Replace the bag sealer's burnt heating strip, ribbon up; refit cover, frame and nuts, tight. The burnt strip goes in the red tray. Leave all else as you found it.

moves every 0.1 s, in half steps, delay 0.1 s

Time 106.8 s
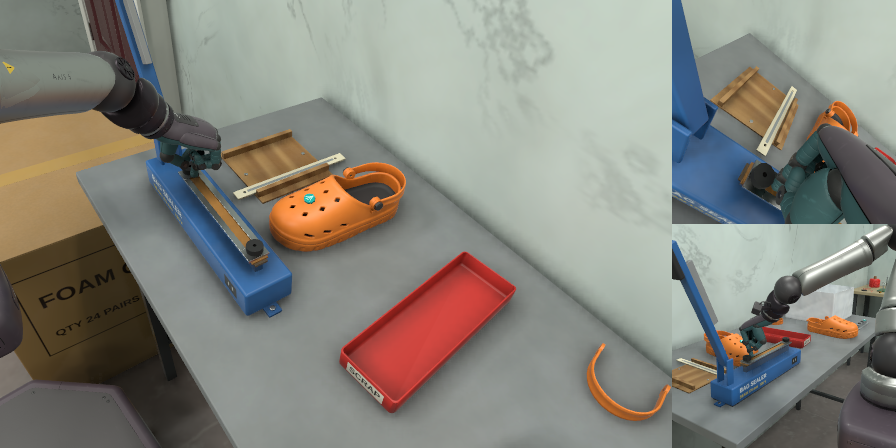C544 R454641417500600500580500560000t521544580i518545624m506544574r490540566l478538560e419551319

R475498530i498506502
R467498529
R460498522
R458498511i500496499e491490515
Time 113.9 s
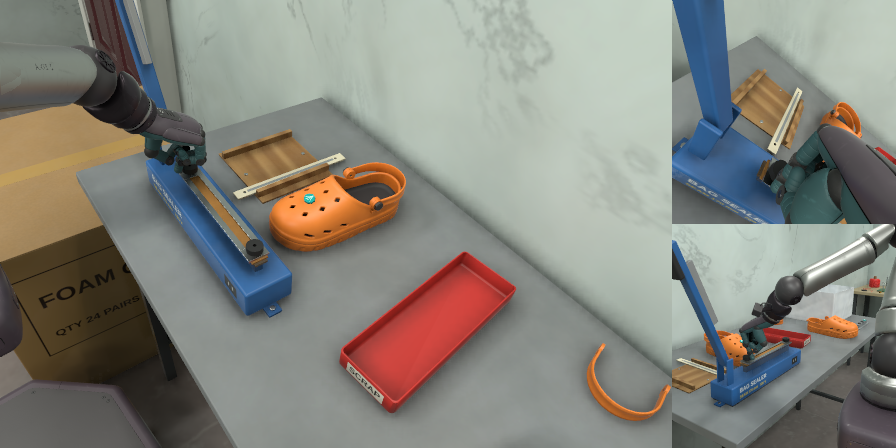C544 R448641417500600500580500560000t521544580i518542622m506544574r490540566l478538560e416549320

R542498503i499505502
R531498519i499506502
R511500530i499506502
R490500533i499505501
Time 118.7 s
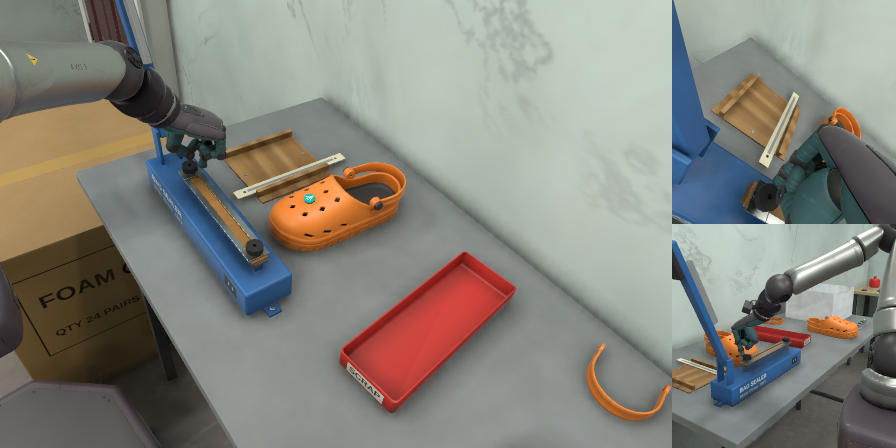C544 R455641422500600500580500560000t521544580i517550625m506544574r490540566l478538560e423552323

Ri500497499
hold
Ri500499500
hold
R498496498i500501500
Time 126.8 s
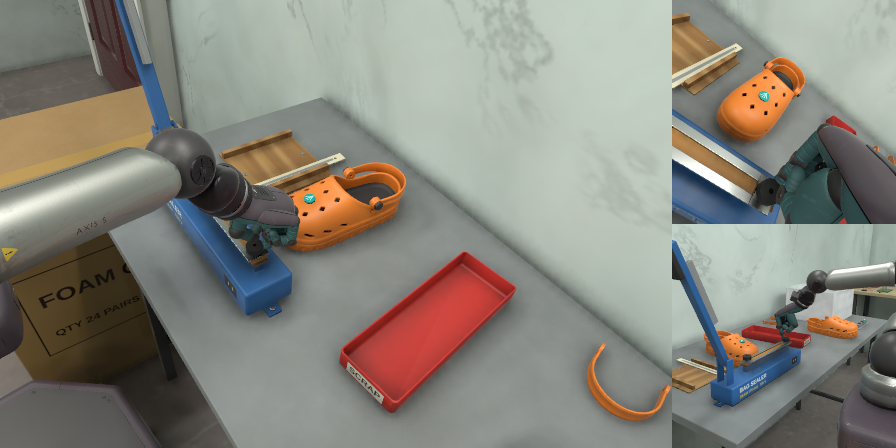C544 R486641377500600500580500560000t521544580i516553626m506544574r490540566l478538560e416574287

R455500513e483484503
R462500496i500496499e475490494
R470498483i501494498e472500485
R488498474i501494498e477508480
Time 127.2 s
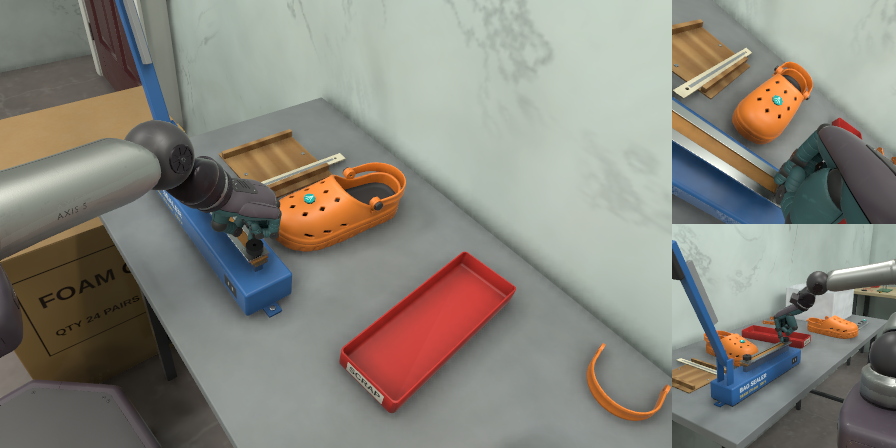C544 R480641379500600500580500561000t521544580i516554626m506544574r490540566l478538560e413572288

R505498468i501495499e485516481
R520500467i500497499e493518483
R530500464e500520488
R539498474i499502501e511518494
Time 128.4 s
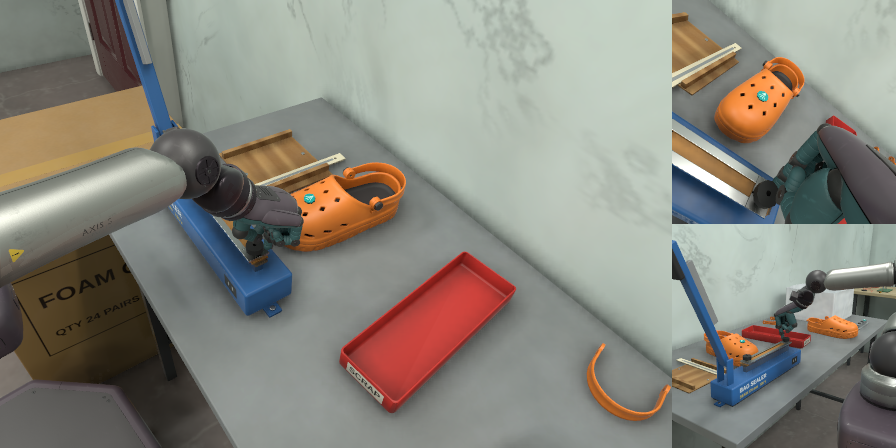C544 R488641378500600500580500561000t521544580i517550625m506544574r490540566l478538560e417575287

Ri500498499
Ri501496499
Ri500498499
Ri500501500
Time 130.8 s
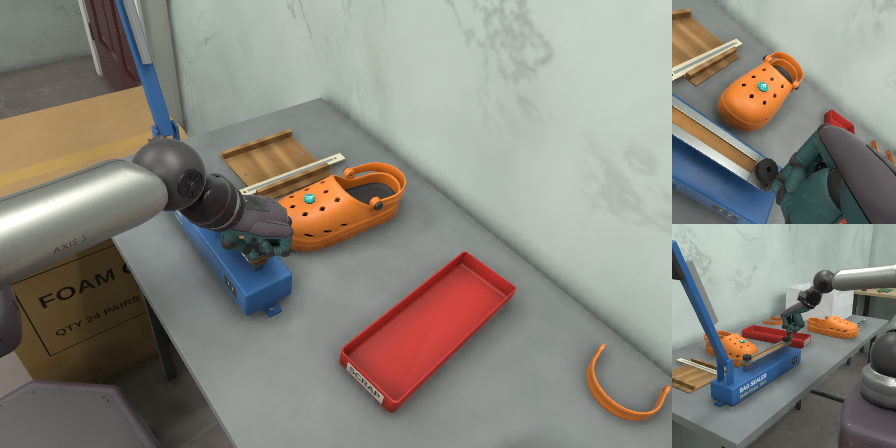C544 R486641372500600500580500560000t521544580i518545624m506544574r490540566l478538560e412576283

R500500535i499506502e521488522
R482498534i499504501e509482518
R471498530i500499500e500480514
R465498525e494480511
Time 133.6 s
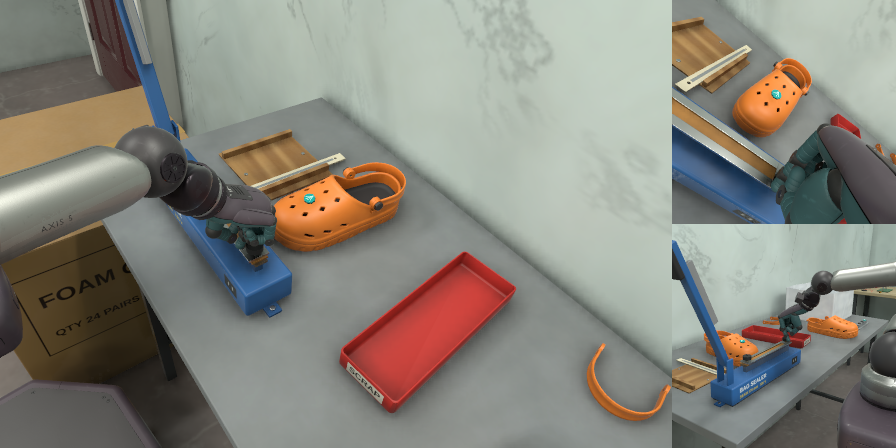C544 R479641375500600500580500561000t521544580i518542622m506544574r490540566l478538560e410573285

R540498480i499504502e515518496
R541500497i499505502e525512506
R538500514e532504515
R524500528i499507502e533496522
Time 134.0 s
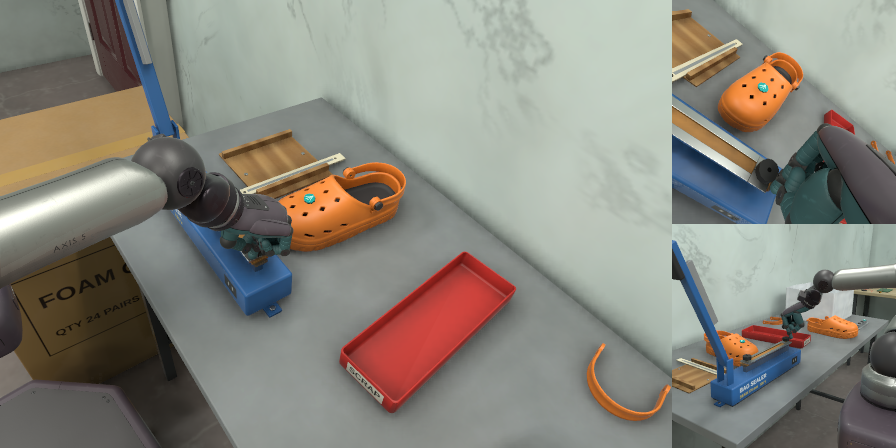C544 R485641372500600500580500560000t521544580i518541622m506544574r490540566l478538560e411576283

R507500534i498507502e525490522
R500498536i499506502e521488522
R502498539i499506502e524490524
R506498536i499505501
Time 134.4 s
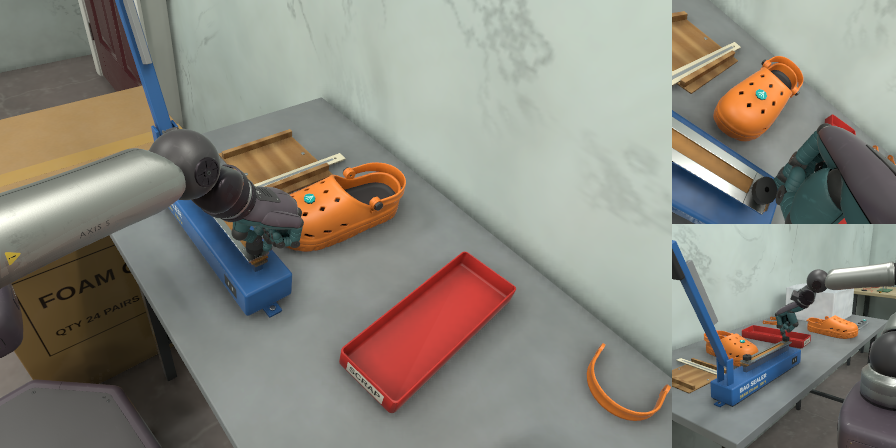C544 R488641376500600500580500560000t521544580i517548625m506544574r490540566l478538560e416575287

Ri499500500
Ri500498499
Ri500498499
hold
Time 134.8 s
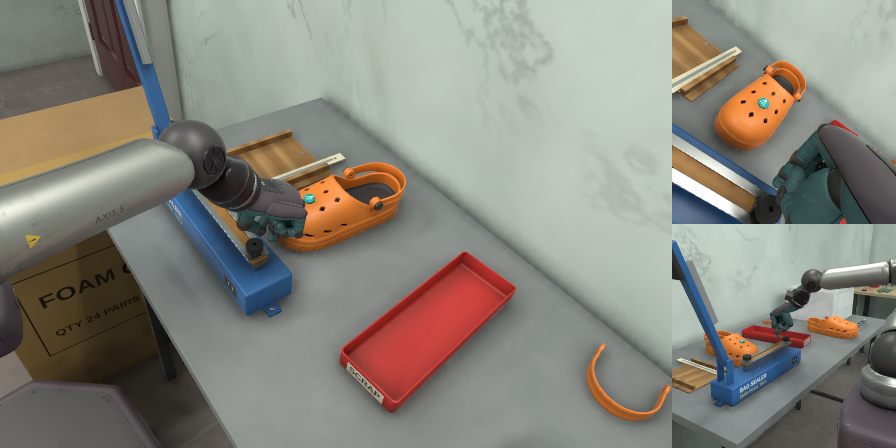C544 R489641380500600500580500560000t521544580i517549625m506544574r490540566l478538560e419574289

Ri500498500
Ri500498500
R498490500i500499500
R498482500i500501500
R498474500
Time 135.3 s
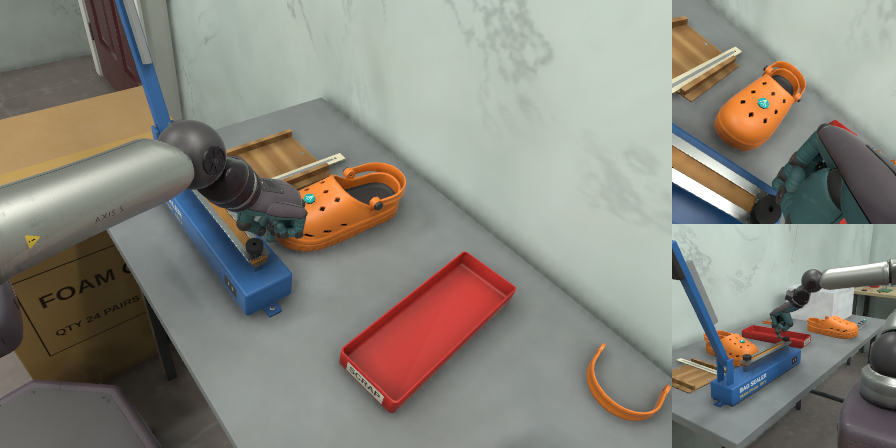C544 R489641380500600500580500560000t521544580i517547624m506544574r490540566l478538560e419574289

R498474502
R498480502i500502501
Ri500502501
R498496500
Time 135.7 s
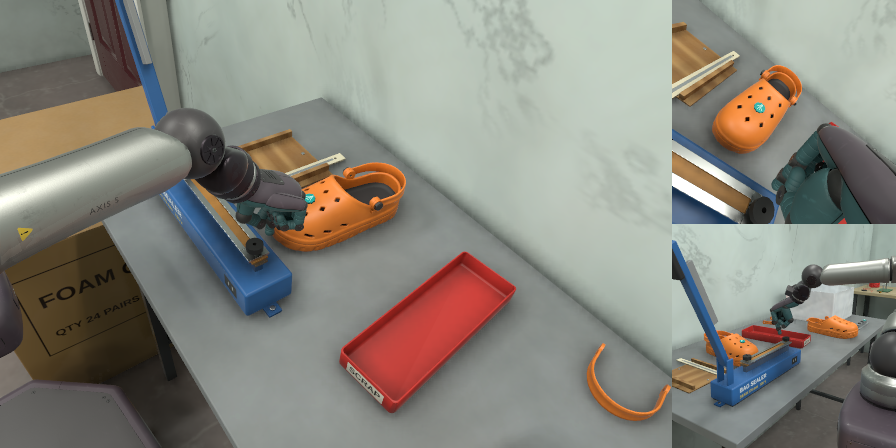C544 R489637380500600500580500560000t521544580i518546624m506544574r490540566l478538560e418573290

hold
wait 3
Rt500500508i499509502m500499504
Rt498492529i500528505m499504523
Rt495468542i501544503m499523542l501500500
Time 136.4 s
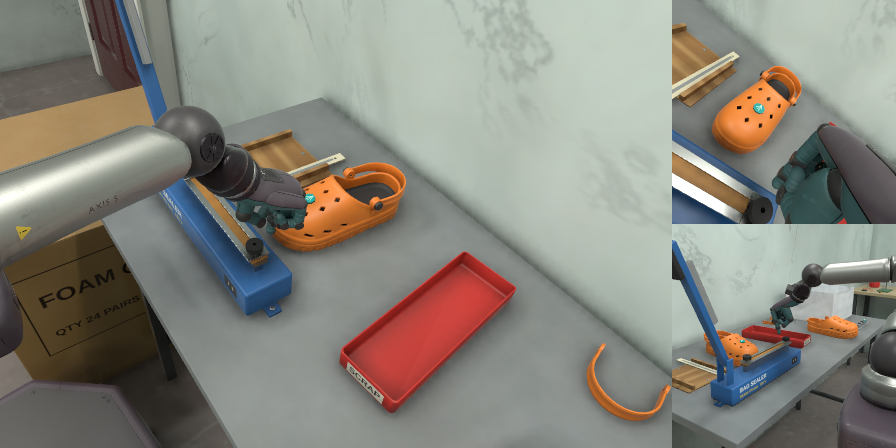C544 R489636380500600500580500560000t521544582i517549625m506544575r490540566l478538560e418573290

Rt495449533i505543499m500555543
Rt496455514i506533495m501555526
Rt498472500m501536507
Rm501516500
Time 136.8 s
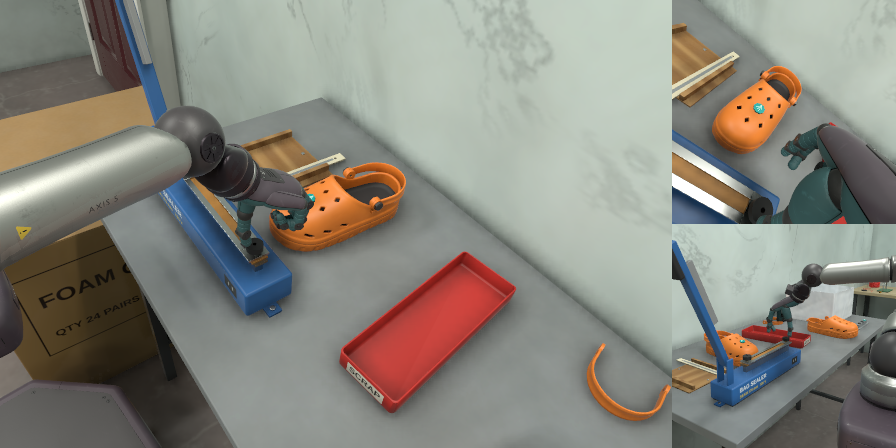C544 R489636380500600500580500560080t516499625i521598626m506591625r490540566l478538560e418573290

Rl501501500
hold
R498498500500502500500t500508501i501495501m500494500
R498498500500508500500t500516501i501488501m500488500
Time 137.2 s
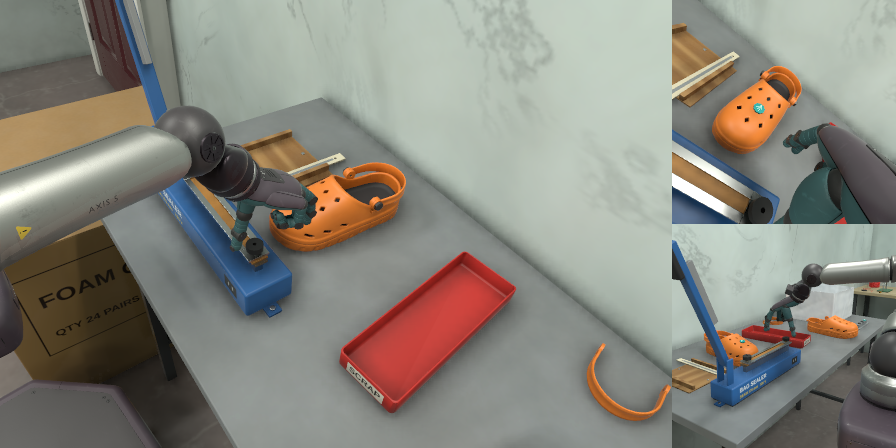C544 R489636380500600500580500560096t515489623i523606624m506606626r490540566l479539560e418573290

R496498499500520500500t500515501i500486501m500489500
R492500497500534500500t500512500i500489500m500488500e479450529
R490500496500548500500t500513500i500489500m500488500e472432544
R491498494500556500500t500514500i500489500m500488500e470426558
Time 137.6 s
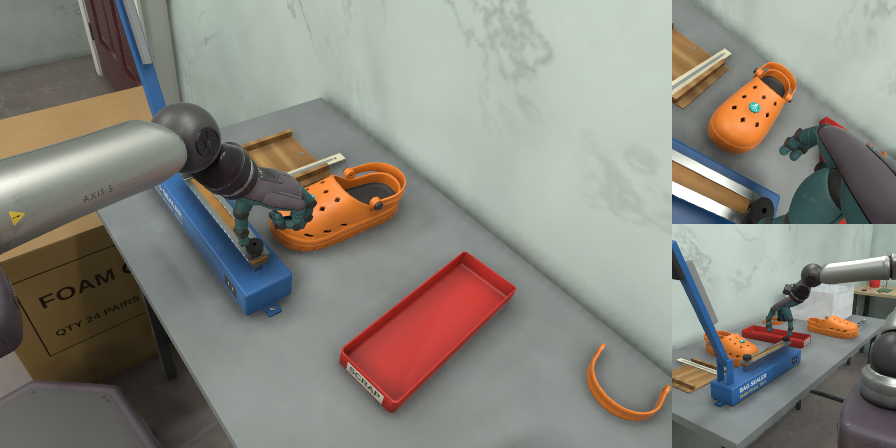C544 R489636380500600500585500553072t515505624i524591626m506593626r490540566l479539560e416569292

R488498496500560500500t500506500i500489500m500488500e472424568
R489498494498562500500t500503500i500490500m500489500e476430573
R489498494498564500500t500502500i500495500m500495500e482438574
R491498494500564500500i500497500m500497500e488448573
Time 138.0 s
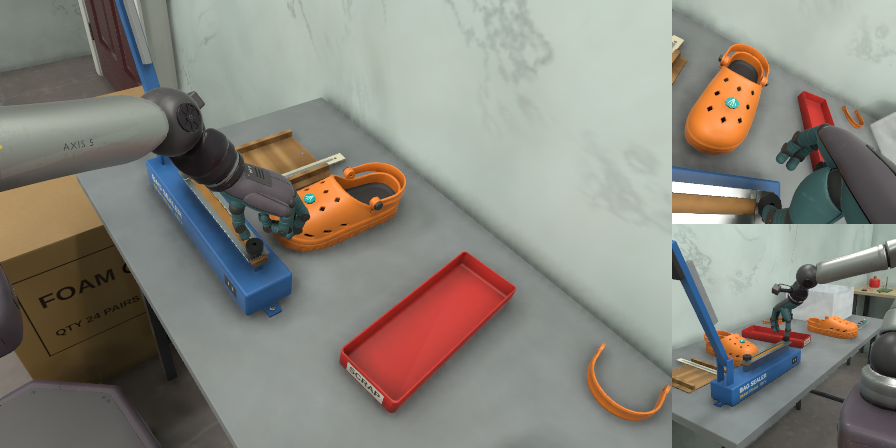C544 R487636379499600500598501521046t515516624i524577626m506577626r490540566l479539560e412556302

R491498494500564500500t500503500e494456570
R489498494500562500500t501506499i500495499m500495499r500500499l500500499e501464567
R489500494500562500500t500501500i500499500m500499500l500499500e508474562
R489502494500562500500l500499500e515482557
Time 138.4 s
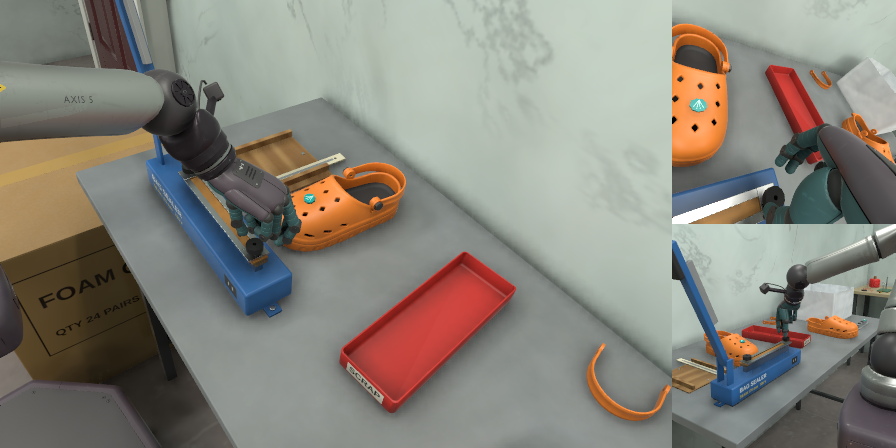C544 R486636378499600500599501489040t515519624i524574626m506574626r490540566l479539560e410548314

R491504494500562500500t500499500l500500501e521490554
R491506494498562500500m500501500e528498549
R491510494498558500500e534504542
R490518496498546500500
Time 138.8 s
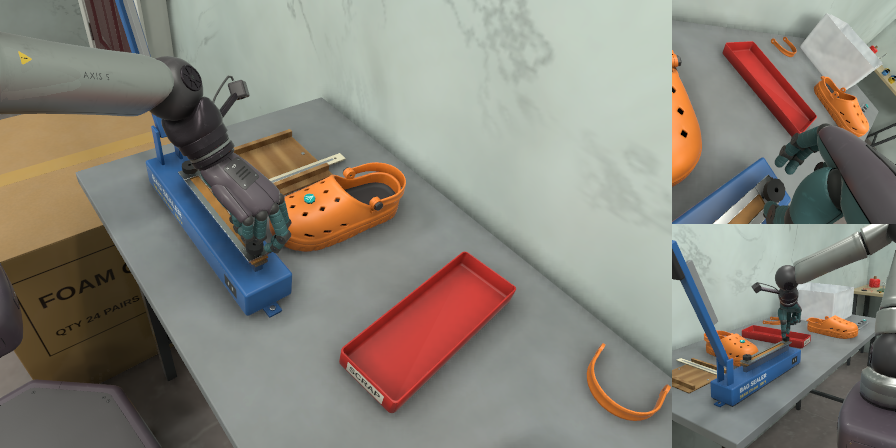C544 R484637377500600500587500450038t515520624i524573626m506573625r490540566l479539560e413546324

R492524497500530500500
R496520497
R498512498500506500500
hold
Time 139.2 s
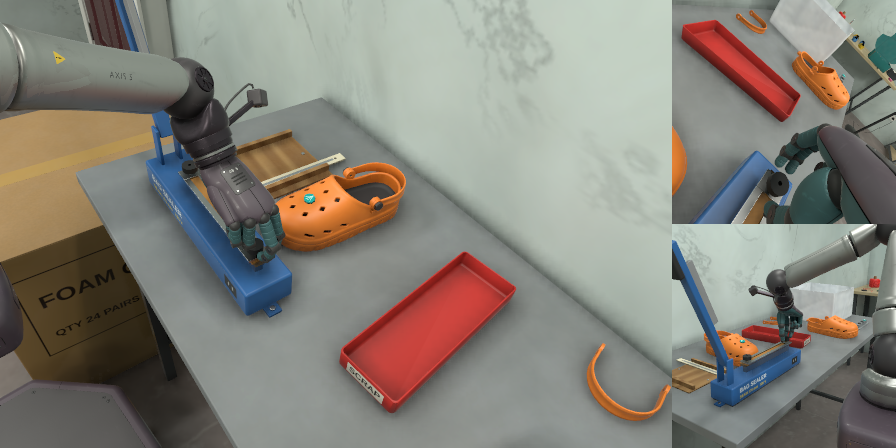C544 R483640377500600500574500432038t515520624i524573626m506574625r490540566l478539560e418547328

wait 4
R498498498
hold
hold
hold
Rt500504500i500494500m500495500
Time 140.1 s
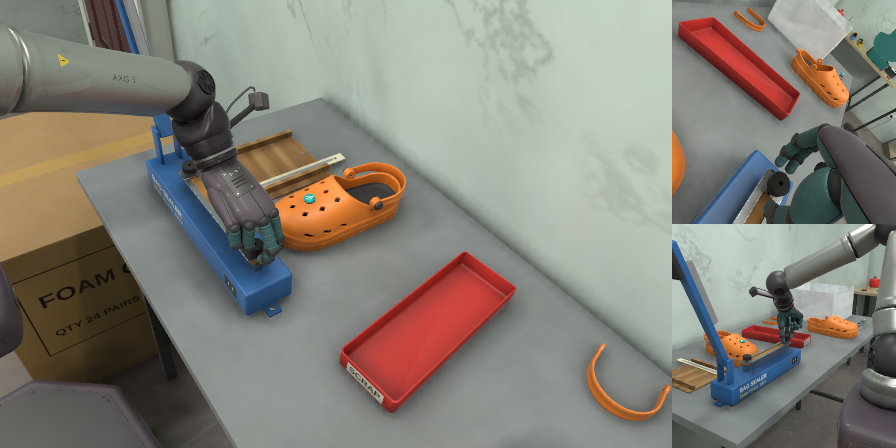C544 R483641377500600500573500432038t515520624i524573626m506574625r490540566l478539560e418547328

hold
Ri500494500m500495500
Rt500503501i500494500m500495500
Rt500503501i500494500m500495500
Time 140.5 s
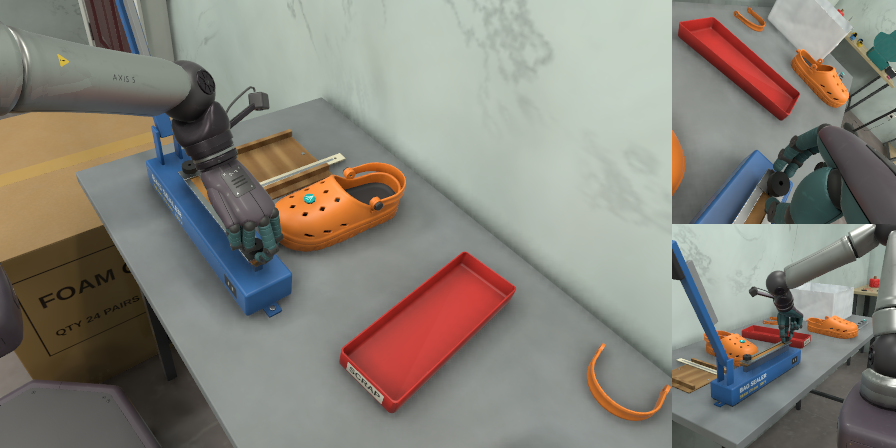C544 R483641377500600500573500432029t515524624i524567626m506568625r490540566l478539560e418547328

Rt500504500i500494500m500495500
Rt500506500i500499500m500495500
Rt500506499i500500499m500499499
Rt500504499i499494499m500498499l500500499
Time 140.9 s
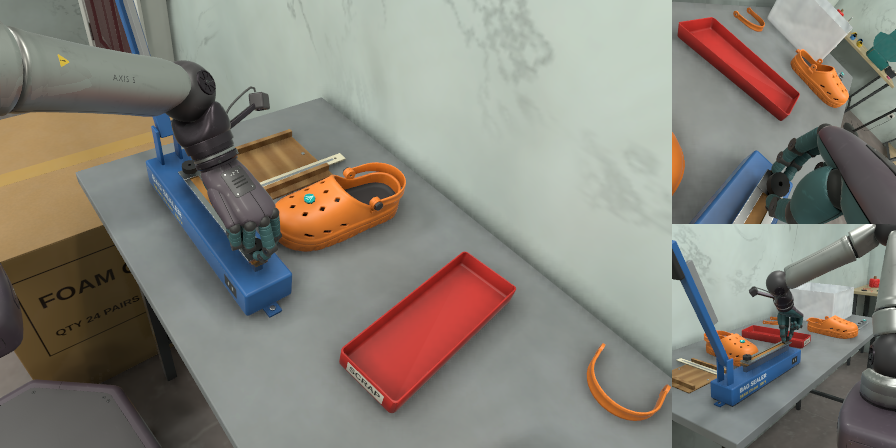C544 R483641376500600500573500432021t515528625i524564626m506564626r490540566l478539560e418547328

Rt501511496i498490497m500494497r500501498l501500498
R498498498500498500500t501514496i498488497m500491497r500500497l501500497
R498498500500486500500t501515496r500500497
R498498500500470500500t501516496r500500497l501500497
R498498500500448500500t501516495i498489497r500500497e468494462
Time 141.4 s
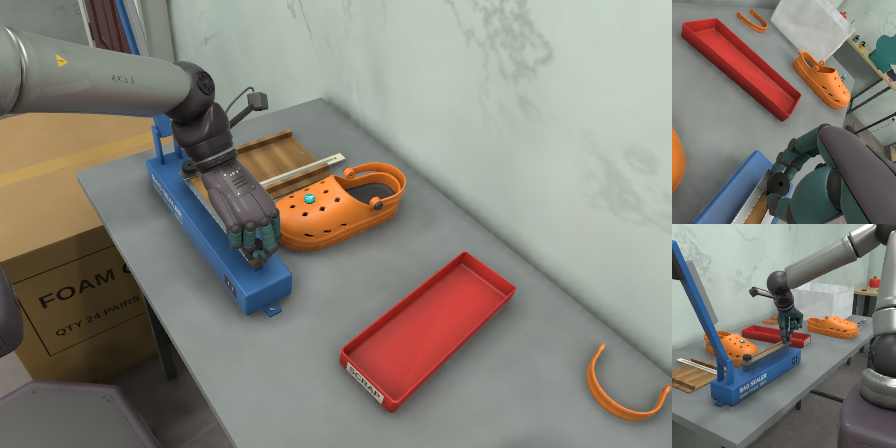C544 R483641376500600500576500435019t515529624i524562626m507563625r490540563l479539557e418547328

R498498498500430500500t501517495m499492497r500500497l501500498
R498498498500418500500i498489496r500500497l500500498e455502432
R496498497500414498500l500500498
R496498497502412498500t501519494i498488496m500491496r500501497l500500498e468528410
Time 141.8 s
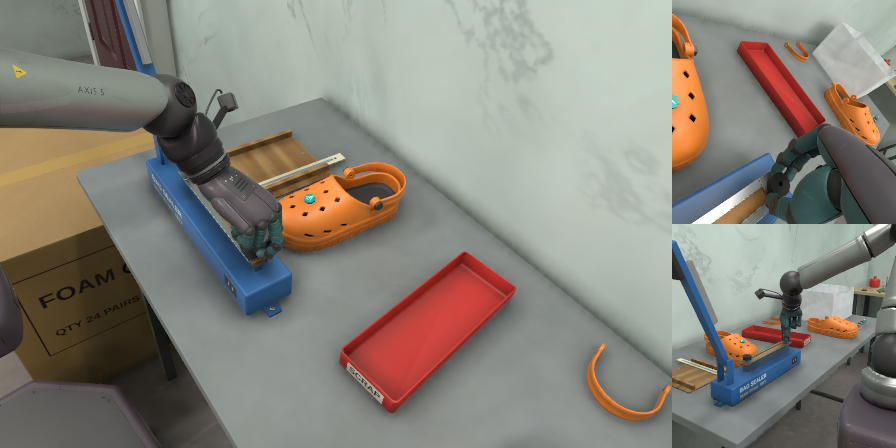C544 R483641376499600499595500470018t516529624i524562626m506563625r490540559l479539554e412547321

R498496498502412500500l500501498
R498496498502410500500i498487496e497568386
R498496498500410500500r499501499l500501499
R498496498502412498500e518610381
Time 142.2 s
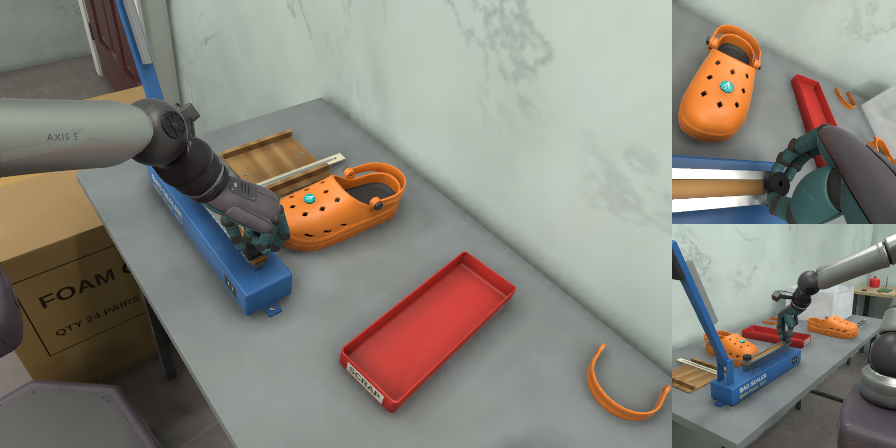C544 R483641376499600499598501521018t516529624i524562626m506563625r490541557l479540552e408553305

R498496498502412498500
R498496498502412500500r500502499l500501499e542646404
R498496498500410500500
R500496498500410500500
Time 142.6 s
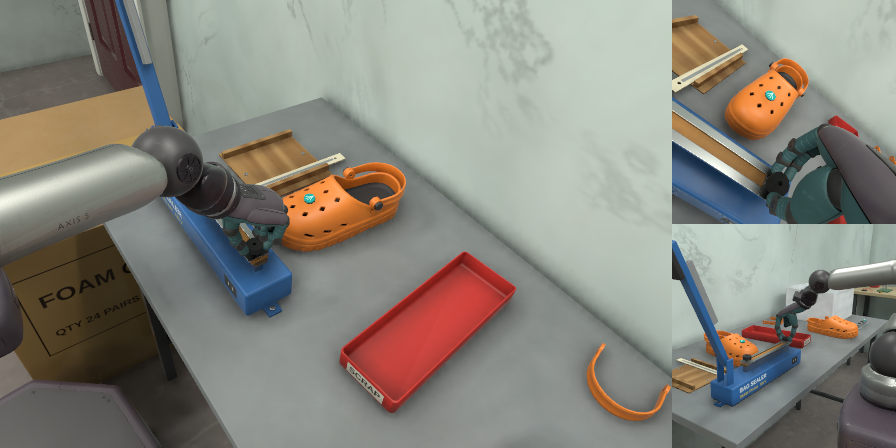C544 R483641376500600500579500561018t516529624i525563626m506563625r490542556l478541551e412572287

R500496498500410500500e561634472
R500496498502410500500
R498496498502410502500
R498496498500410502500
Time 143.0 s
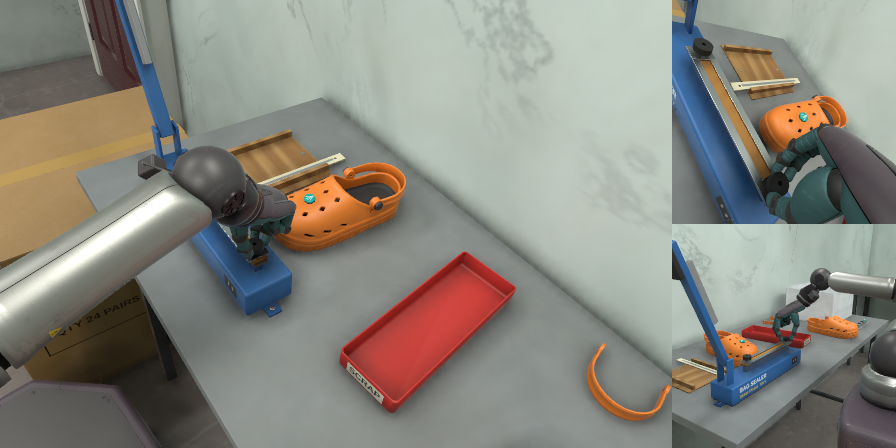C544 R483641376501600500532500595018t516529624i525563626m506563625r490543556l478541551e422595280

R500496500500410502500e570564540
R500494500500410500500
R500494498500410500500
R498494500500410500500e568528564
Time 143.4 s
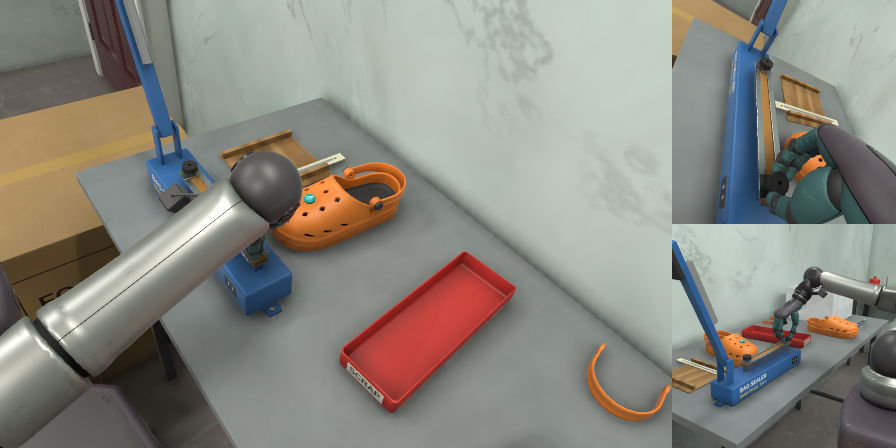C544 R483641376501600500480500598018t516530624i525563626m506563625r490543556l478541551e433607285

R498494500498410502500
R500494500498410502500
R500494500498410502500e552474576
R498498500498412502500e539446571
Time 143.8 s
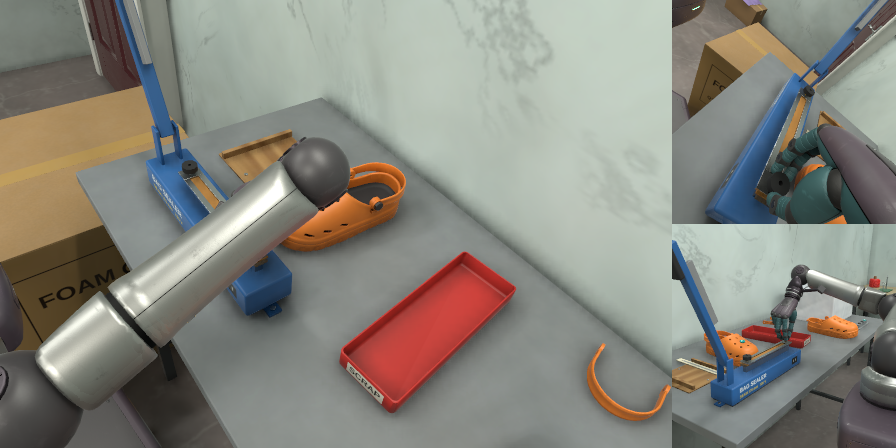C544 R484640376501600500434500575018t515529624i525562626m506563625r490543556l478541551e443610295

R496498501498414502500e527426569
R496498501500428500500e518430560
R496498501500444500500e512446549
R498498500500466500500
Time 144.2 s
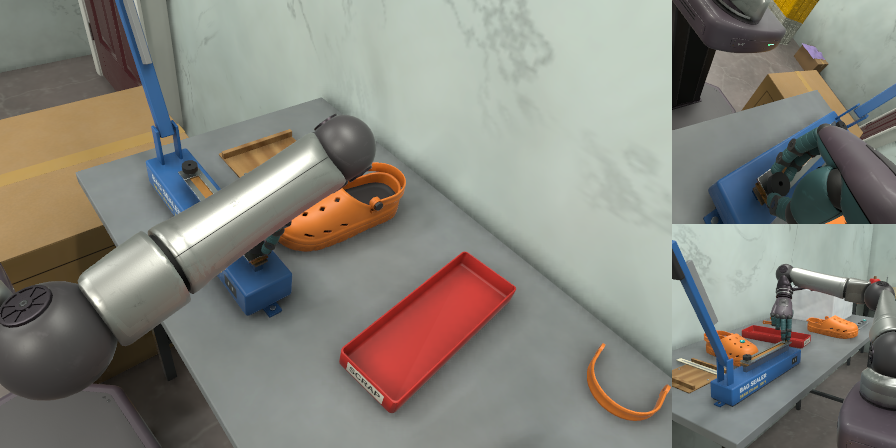C544 R484640376500600500407500537018t515529624i525562626m506563625r490543556l478541551e449600307

hold
R498498500
hold
hold
hold
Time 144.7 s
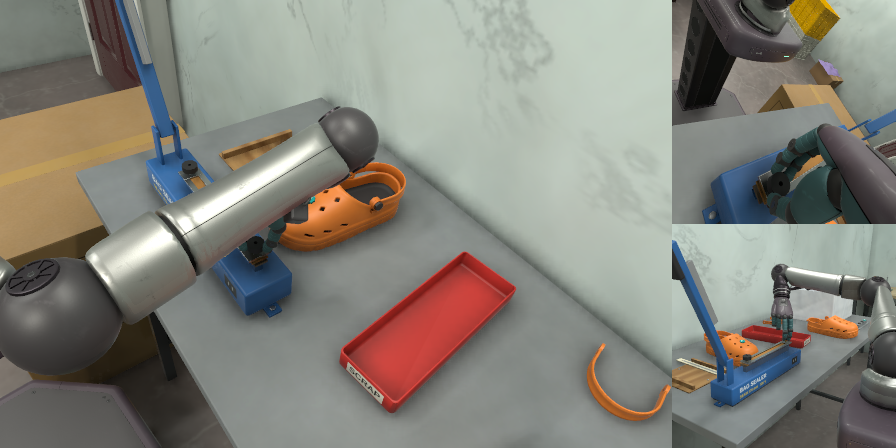C544 R484640376500600500404500527018t515529624i525562626m506563625r490543556l478541551e450596311

hold
hold
R496498501
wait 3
R501486496500508500500e490478496
R504476490500520500500e481456493
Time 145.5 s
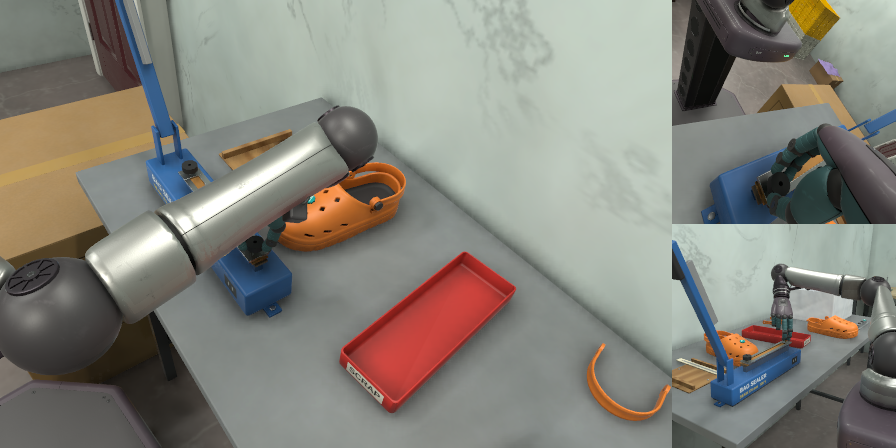C544 R483640377500600500404500527018t515529624i525562626m506563625r490543556l478541551e450596311

R511474482500540500500e464434482
R517484472500558500500e457444466
R522492467500570500500
R524496463500574500500
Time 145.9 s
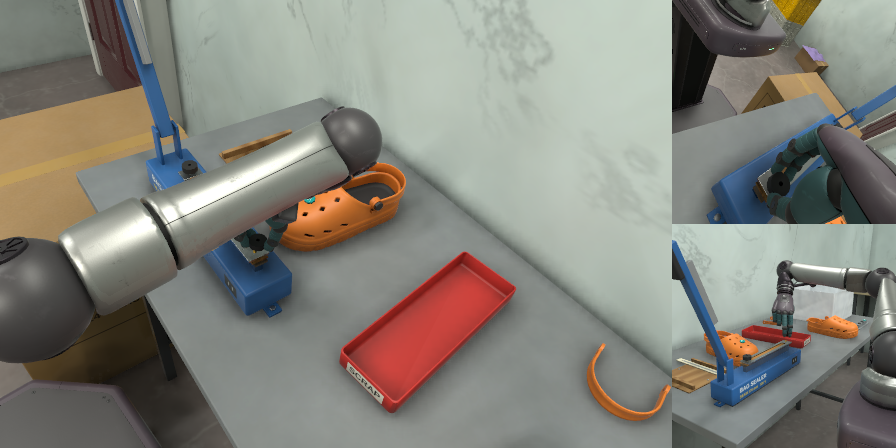C544 R485637374500600500410500544018t515529624i525562626m506563625r490543556l478541551e445588308

R524498463500576500500
R524498465500576498500
R522498465500576498500
R522498465500576498500e443480452
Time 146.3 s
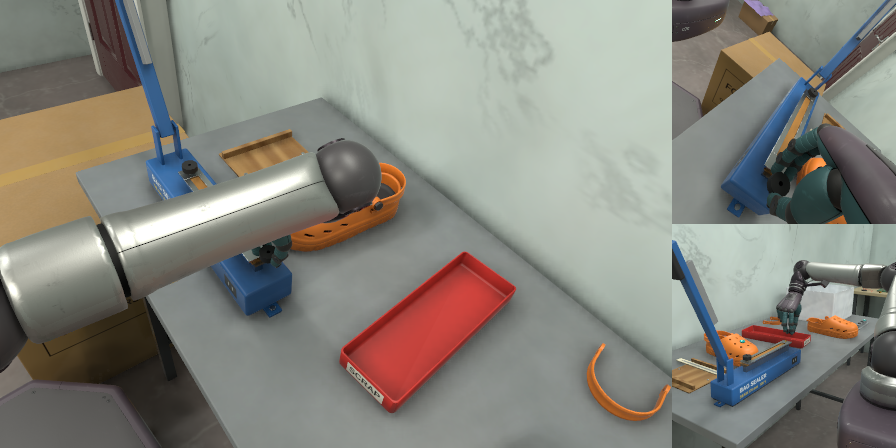C544 R490636368500600500438500579018t515529624i525562626m506563625r490543556l478541551e437584300

R524498465500576500500
R524500465502576500500
R522504467502574500500
R519512471500574498500
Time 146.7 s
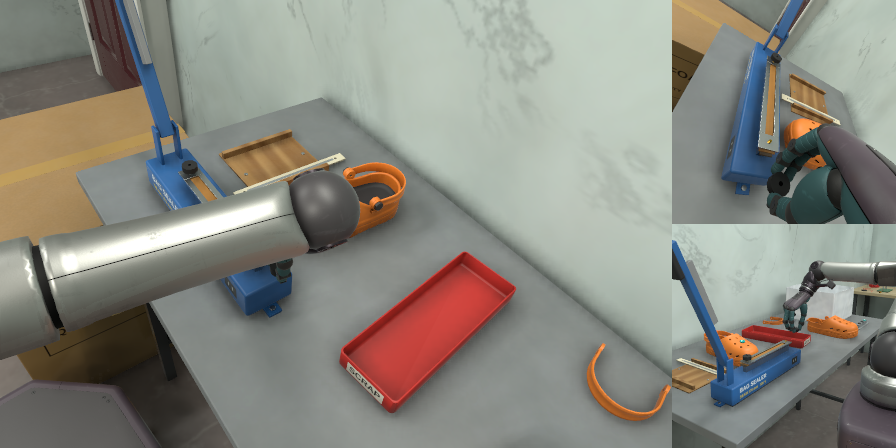C544 R494636362500600500478500598018t515529624i525562626m506563625r490543556l478541551e428580292

R514524476500574498500
R511534484500576498500
R506548491500576500500
R501558496500576500500
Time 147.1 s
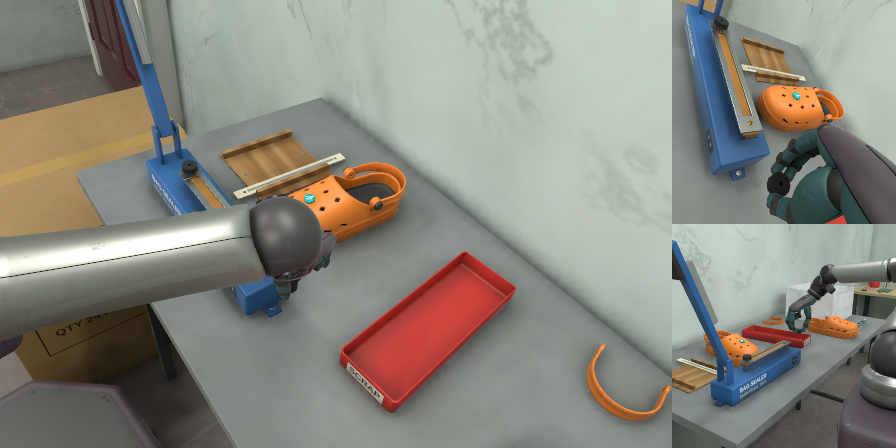C544 R497640358500600500522500597018t515529624i525562626m506563625r490543556l478541551e418573290

R498566500500576500500
R498570500498574498500
R498574502498566498500
R500574502498554498500
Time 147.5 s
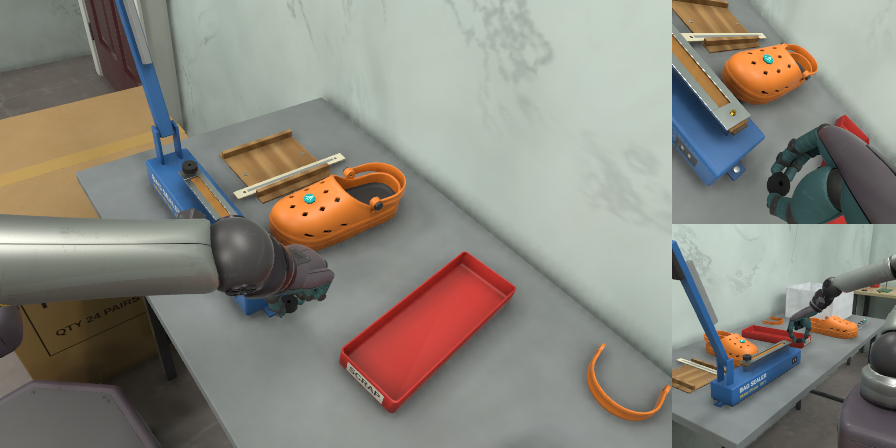C544 R498651357499600500562501578018t515529624i525562626m506563625r490543556l478541551e413563295

R498566500500534498500
R500550500t503519494i497487495
R498530500
hold
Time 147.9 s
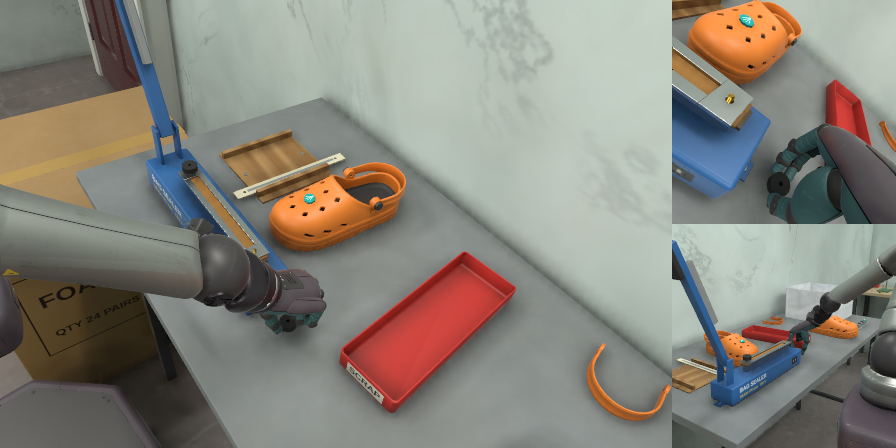C544 R498663357500600500580500561018t515529624i524562626m506563625r490543556l478541551e416557304

R498504500
hold
Rm500493498
hold
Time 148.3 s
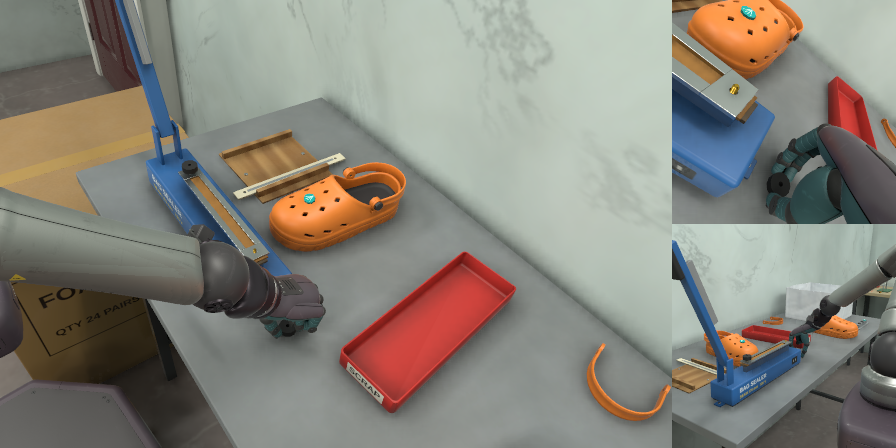C544 R498664357500600500580500560018t516529624i524562626m506562625r490543556l478541551e417558305

Rt501510497i499493498m500496498
Rt500499500i500499500m500500499
Rt500498500i500502500m500502500
Rt500497500i500504500m500504500
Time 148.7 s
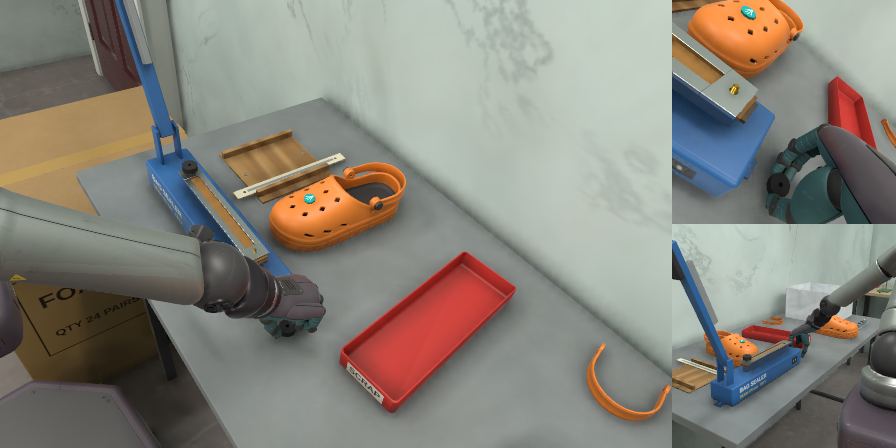C544 R498664357500600500580500561020t516527624i524562626m506563625r490543556l478541551e417558305

Rt500491500i500513499m500511500r500499502l500499501
Rr500497503l501498505
Rt500496500i500507500r500499505l500499504
Rm500502500r500499503
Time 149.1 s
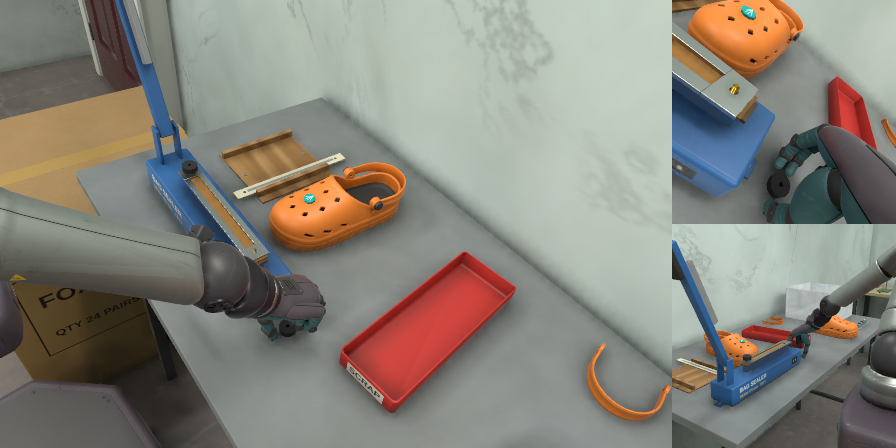C544 R498664357500600500580500561038t516520625i524573625m506572625r490542557l478540552e417558305

R498486500r500501505l501499504
R498466500i500499500r500499505l501499504
R498432500r500499505
R498398500r500500502l500500502e447468501
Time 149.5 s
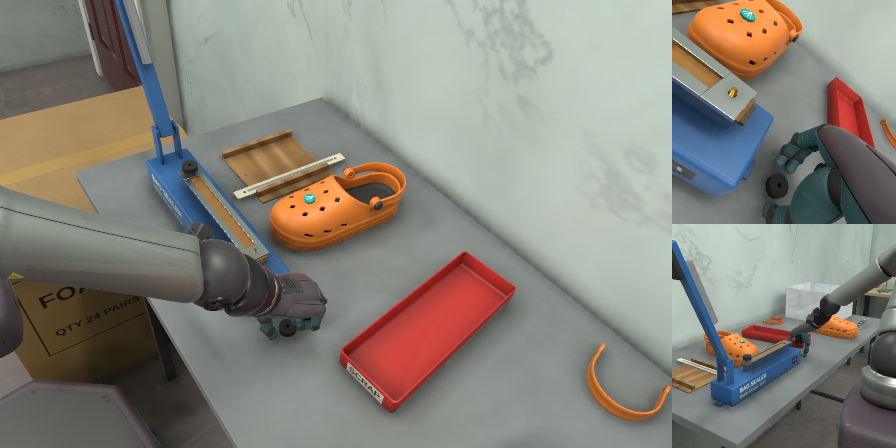C544 R498663357500600500580500561040t516519624i524574626m506574625r490541563l479539558e416557305

R493376505r500500501e436460510
R485370516500502500500e432454521
R467394541500506500500e434446546
R443434574500512500500e439440573
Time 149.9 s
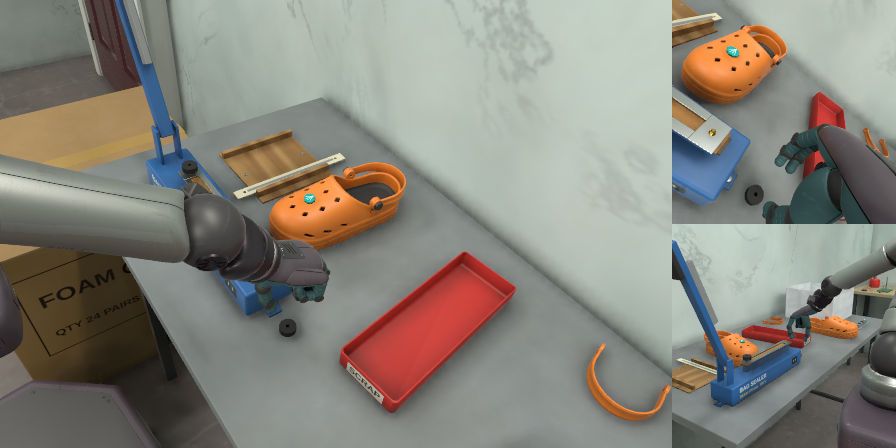C544 R497644358500600500580500560040t516519624i524574626m506574625r490540566l478539560e406551306

R425474599500516500500
R412494613500518502500
R410498617500518500500
R410498617500518500500
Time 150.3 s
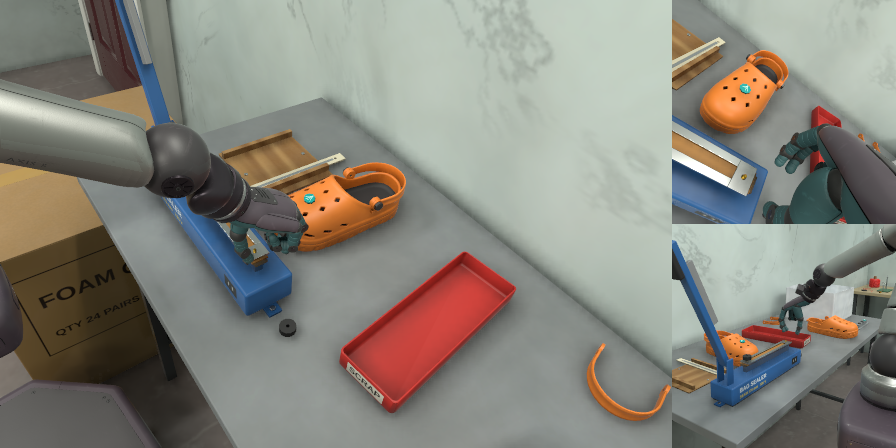C544 R488636370500600500584500555040t516519624i524574626m506574625r490540566l478539560e396541321

R410498615500518500500
R412498615502518500500
R412498615502518500500
R412498615502518500500
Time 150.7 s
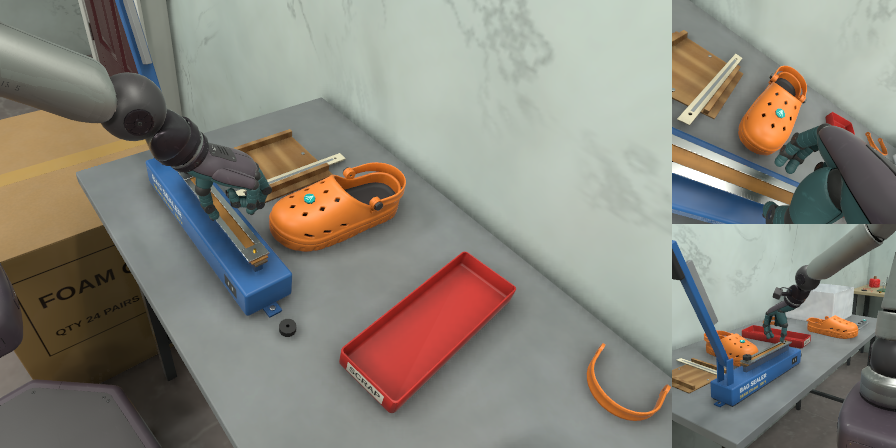C544 R471636392500600499590500544040t516519624i524574626m506574625r490540566l478539560e384534342

R412500613502520500500
R412500613502520500500
R425510597502516500500
R450526567502512500500e567506501
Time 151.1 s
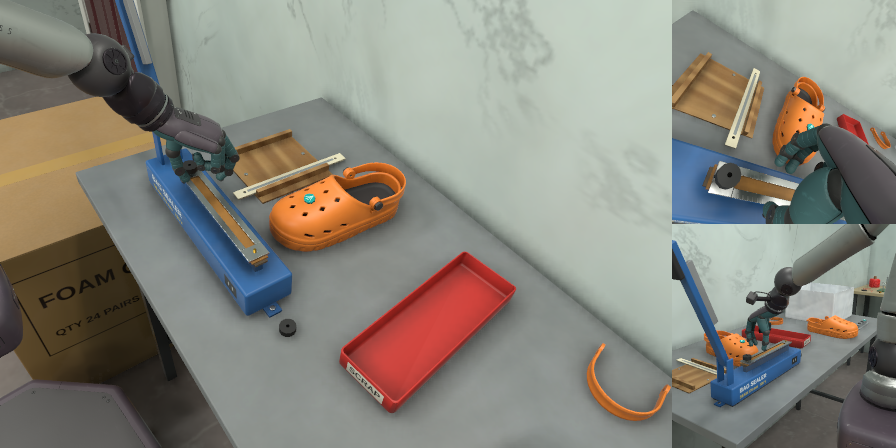C544 R456636411500600499594500534040t516519624i524574626m506574625r490540566l478539560e380533348

R474532536
R490526513
hold
hold
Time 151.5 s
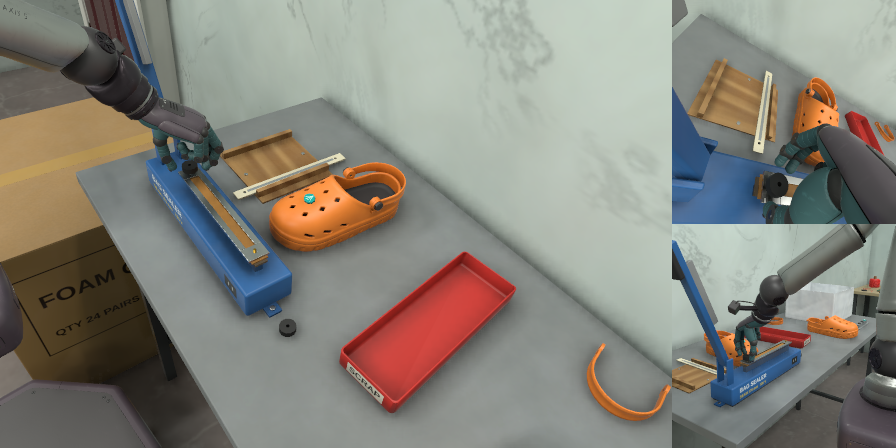C544 R450640421500600500596500530040t516519624i524574626m506574625r490540566l478539560e390534349

hold
R500498498
hold
Rt499505500i500494500m500496500
hold
Rt500505500i500494500m500496500
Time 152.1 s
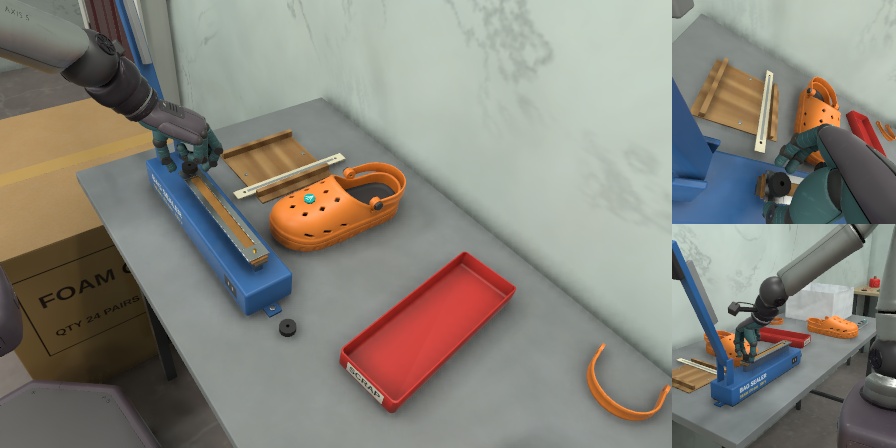C544 R450641421500600500596500530037t515520624i524573626m506573625r490540566l478539560e390534349

Rt500504500i500494500m500496500
Rt500504500i500494500m500496500
Rt500504500i500494500m500496500
Rt500505500i499499500m500496501
